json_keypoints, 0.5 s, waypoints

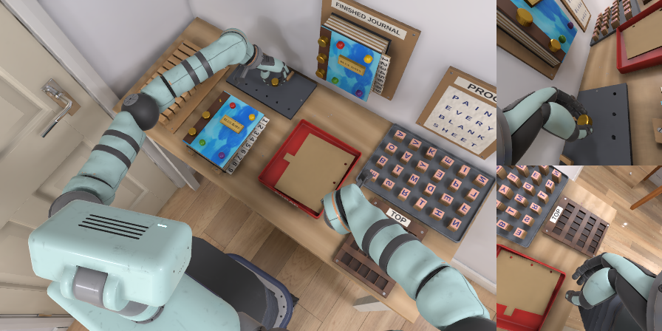R 394 -161 162, 29 64 -71, -28 -65 -71, 20, tips 13 23 104, 20 56 105, 5 56 105. L 678 163 60, 0 -1 -100, -66 75 -1, 17, tips 13 -24 105, 20 -53 105, 5 -54 105. Base. Camera 163 -223 1029, 24 29 -92, 54 -83 -12
{"right": {"points": [359.0, -237.9, 247.1, 399.3, -147.6, 176.3, 387.9, -173.6, 148.0], "thumb": [13.0, 23.4, 104.0], "index": [19.6, 56.2, 104.9], "middle": [5.4, 55.9, 105.4]}, "left": {"points": [677.3, 163.7, 179.5, 665.4, 177.1, 59.4, 690.1, 149.0, 59.6], "thumb": [13.1, -23.7, 104.5], "index": [19.7, -52.9, 105.4], "middle": [5.4, -54.5, 104.8]}, "base": [0.0, 0.0, 0.000]}

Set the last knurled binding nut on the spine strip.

{"right": {"points": [359.1, -238.0, 247.0, 399.5, -147.6, 176.2, 388.0, -173.7, 147.8], "thumb": [13.0, 22.6, 103.8], "index": [19.6, 56.1, 104.9], "middle": [5.4, 56.4, 105.2]}, "left": {"points": [662.7, 176.1, 195.3, 654.3, 182.5, 75.3, 671.9, 169.2, 75.4], "thumb": [14.1, -34.7, 101.5], "index": [18.8, -48.5, 104.1], "middle": [5.4, -49.6, 102.8]}}
